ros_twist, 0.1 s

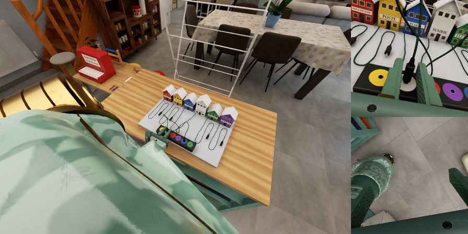R 336 -500 444, 0 0 -100, 0 -100 0, 110. L 316 380 69, 94 28 -19, 28 -96 2, 20. Base. Head 48 52. Camera 84 56 697, 41 46 -79, 74 -67 0

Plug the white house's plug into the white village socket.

right_twist: {linear: {x: 0.000, y: 0.000, z: 0.000}, angular: {x: 0.00, y: 0.00, z: 0.00}}
right_gripper: {position: 0.110}
left_twist: {linear: {x: 0.001, y: -0.001, z: -0.006}, angular: {x: 0.00, y: 0.00, z: 0.00}}
left_gripper: {position: 0.000}
cmd_vel: {linear: {x: 0.000, y: 0.000}, angular: {z: 0.00}}
head: {pan: 0.00, tilt: 0.00}
